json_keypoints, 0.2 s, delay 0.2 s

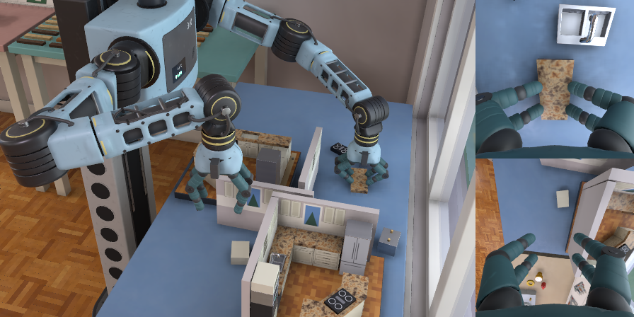R 326 -351 227, 0 0 -100, 99 16 0, 56, tips 19 -36 131, 19 36 131, -19 36 131, -19 -36 131. L 570 76 -1, 0 0 -100, 99 13 0, 30, tips 19 23 109, 19 -23 109, -19 -23 109, -19 23 109. Base. Camera 587 -1093 894, -24 77 -59, 96 29 0
{"right": {"points": [326.3, -351.8, 346.9, 289.0, -357.5, 226.9, 363.5, -345.2, 226.9], "thumb": [18.6, -36.1, 130.9], "index": [18.6, 35.7, 131.2], "middle": [-18.6, 36.3, 130.9], "ring": [-18.6, -36.4, 130.9]}, "left": {"points": [570.4, 75.3, 118.7, 594.9, 78.7, -1.4, 545.3, 72.3, -1.2], "thumb": [18.6, 23.2, 108.8], "index": [18.6, -23.0, 108.8], "middle": [-18.6, -23.1, 108.8], "ring": [-18.6, 23.1, 108.8]}, "base": [0.0, 0.0, 0.000]}

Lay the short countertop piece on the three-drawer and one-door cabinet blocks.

{"right": {"points": [326.8, -351.6, 346.9, 289.2, -357.4, 226.8, 364.3, -345.0, 226.9], "thumb": [18.6, -36.4, 131.1], "index": [18.6, 36.0, 131.2], "middle": [-18.6, 36.2, 130.9], "ring": [-18.6, -36.9, 130.8]}, "left": {"points": [565.1, 74.8, 174.2, 582.0, 77.6, 54.2, 547.4, 73.1, 54.3], "thumb": [18.6, 17.2, 105.8], "index": [18.6, -14.5, 105.2], "middle": [-18.6, -13.6, 104.4], "ring": [-18.6, 14.6, 104.8]}, "base": [0.0, 0.1, 0.000]}
